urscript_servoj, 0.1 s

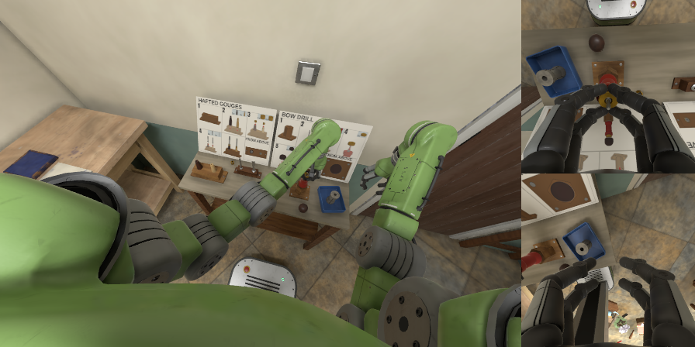R joints 16 -13 92 35 119 149 -153, 494 -319 234, 0 0 -100, -24 -97 0, 32, tips 19 -24 146, 18 24 147, -18 24 146, -18 -24 147. L joints -32 21 42 45 52 -137 -10, 529 -85 166, 0 0 -100, 8 100 0, 0, tips 19 7 146, 18 -9 146, -18 -6 146, -18 8 146. Torso joints 796. Base. Camera 102 15 808, 51 13 -85, 24 -97 0
servoj([0.2853, -0.2309, 1.5984, 0.6074, 2.0802, 2.5987, -2.6741]) # right
rq_move(190) # right
set_thumb([0.019, -0.024, 0.146]) # right
set_index([0.018, 0.024, 0.147]) # right
set_middle([-0.018, 0.024, 0.146]) # right
set_ring([-0.018, -0.024, 0.147]) # right
servoj([-0.5641, 0.3586, 0.7363, 0.7872, 0.9069, -2.3979, -0.1768]) # left
rq_move(255) # left
set_thumb([0.019, 0.007, 0.146]) # left
set_index([0.018, -0.009, 0.146]) # left
set_middle([-0.018, -0.006, 0.146]) # left
set_ring([-0.018, 0.008, 0.146]) # left
set_torso([0.796])
set_base([0.000, 0.000, 0.0000])

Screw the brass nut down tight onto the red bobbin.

servoj([0.2851, -0.2324, 1.5991, 0.6084, 2.0801, 2.5987, -2.6740]) # right
rq_move(191) # right
set_thumb([0.019, -0.025, 0.146]) # right
set_index([0.018, 0.024, 0.146]) # right
servoj([-0.5628, 0.3781, 0.6758, 0.8500, 0.9401, -2.4423, -0.6514]) # left
set_thumb([0.018, -0.001, 0.142]) # left
set_index([0.018, 0.004, 0.140]) # left
set_middle([-0.018, 0.006, 0.140]) # left
set_ring([-0.018, -0.004, 0.140]) # left
set_base([0.000, 0.000, 0.0002])
